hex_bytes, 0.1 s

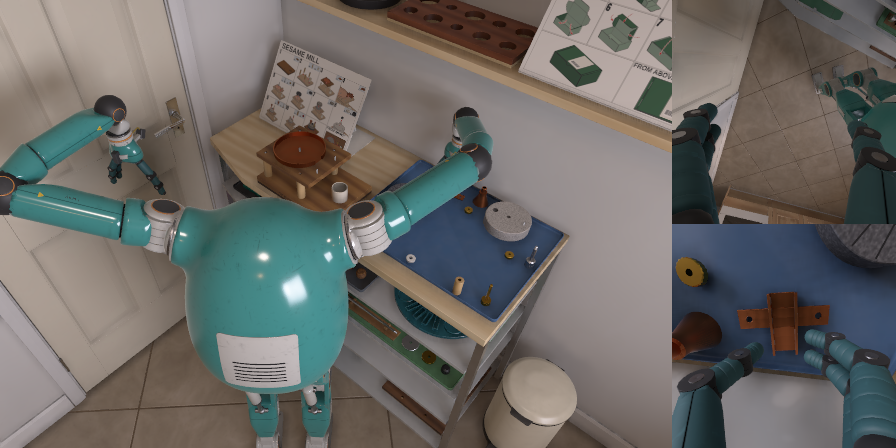R 383 1148 1290, 0 100 0, -86 0 51, 41, tips 0 -30 145, 12 29 147, -12 28 147. L -539 959 1061, 1 100 0, 93 -1 -37, 126, tips 0 75 145, 12 -74 147, -12 -74 147. Base. Camera 1198, 0 73 69, 100 0 0

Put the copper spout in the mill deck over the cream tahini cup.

7FF800862800800800AB9800800800800800800800800800800800800800800800000800800800800800800800800800800800800
